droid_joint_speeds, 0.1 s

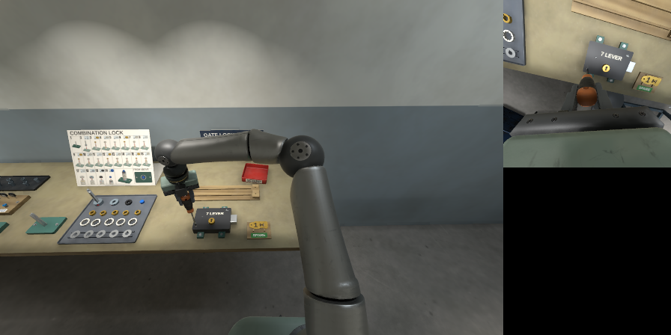R joints -1 55 74 89 -57 76 -119, 456 393 211, 5 2 -100, 35 -94 0, 31. Torso joints 530. Camera 16 151 750, 76 1 -65, 1 -100 0

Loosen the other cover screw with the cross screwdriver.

[0.12, 0.30, 0.39, -0.04, -0.25, 0.28, -2.11, 0.79, -0.014]
